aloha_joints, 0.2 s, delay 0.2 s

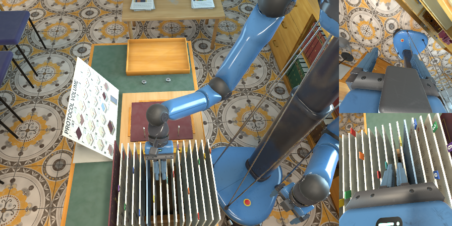R joints -9 23 91 31 -89 131, 615 -10 239, 27 57 -78, 90 -43 0, 13. L joints 19 -22 137 0 -115 -19, 269 282 167, 0 0 -100, 0 -100 0, 94. Torso joints 825. Base. Camera 743 282 1105, -27 -49 -83, -88 48 1
[0.335, -0.389, 2.397, 0.001, -2.007, -0.334, 1.00, -0.162, 0.399, 1.581, 0.549, -1.552, 2.285, 0.13, 0.825, 0.000, 0.000, 0.000]

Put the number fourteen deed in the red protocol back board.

[0.335, -0.389, 2.396, 0.001, -2.007, -0.334, 1.00, -0.168, 0.394, 1.543, 0.529, -1.525, 2.266, 0.13, 0.825, 0.000, 0.000, 0.000]
